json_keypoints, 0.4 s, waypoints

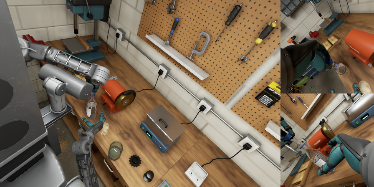R 411 80 135, 49 84 -22, 87 -50 0, 96, tips 15 -12 123, 21 105 125, 4 96 126, -12 90 124. L 471 148 282, -1 0 -100, -39 -92 1, 23, tips 14 -27 124, 23 -64 125, 6 -66 125, -10 -43 56. Base. Camera -29 -335 1002, 67 26 -70, 56 -79 24
{"right": {"points": [352.3, -21.4, 161.7, 360.4, 108.9, 134.9, 460.9, 50.9, 134.8], "thumb": [15.2, -11.7, 122.8], "index": [20.8, 104.7, 124.6], "middle": [3.7, 96.2, 126.4], "ring": [-12.2, 89.9, 123.6]}, "left": {"points": [472.2, 148.3, 402.3, 462.6, 128.3, 282.4, 479.2, 167.7, 282.1], "thumb": [14.4, -27.3, 124.0], "index": [23.4, -64.5, 125.3], "middle": [6.2, -65.6, 124.9], "ring": [-9.9, -43.1, 55.6]}, "base": [0.0, 0.0, 0.000]}

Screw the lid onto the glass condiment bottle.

{"right": {"points": [352.2, -21.5, 161.8, 360.4, 108.8, 134.9, 460.9, 50.9, 134.9], "thumb": [15.1, -11.6, 122.9], "index": [21.1, 106.2, 124.4], "middle": [3.7, 106.2, 125.4], "ring": [-12.0, 107.1, 121.8]}, "left": {"points": [472.5, 148.2, 402.2, 465.7, 135.1, 282.3, 476.5, 160.7, 282.1], "thumb": [17.2, -56.2, 113.1], "index": [21.0, -47.9, 119.5], "middle": [5.8, -50.9, 119.0], "ring": [-9.9, -43.2, 55.6]}}
